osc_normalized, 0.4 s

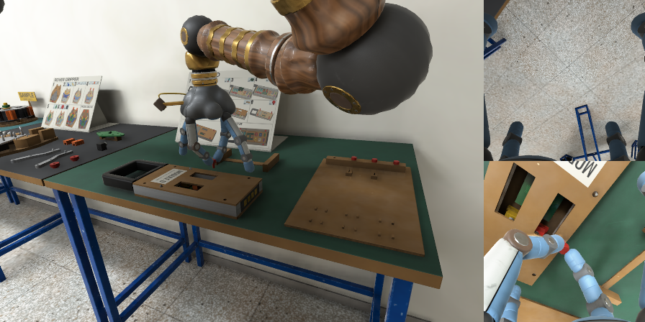R 533 -112 71, 1 0 -100, 97 -24 1, 8, tips 0 -14 177, 116 0 177, 0 14 177, -115 0 177. L 249 868 216, 0 0 -100, 0 -100 0, 195, tips 0 110 179, 110 0 179, 0 -110 179, -110 0 179. Base. Camera -25 -467 306, 84 41 -35, 42 -91 -6

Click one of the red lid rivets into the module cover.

[-0.359, 0.436, -0.004, 0.000, 0.000, 0.000, 1.00, 0.000, 0.000, 0.000, 0.000, 0.000, 0.000, 0.000, 0.000, 0.000, 0.000, 0.000, 0.000, 0.000, 0.000, 0.000, 0.000, 0.000, 0.000, -1.00, 0.000, 0.000, 0.000, 0.000, 0.000, 0.000, 0.000, 0.000, 0.000, 0.000, 0.000, 0.000, 0.000, 0.000, 0.000]
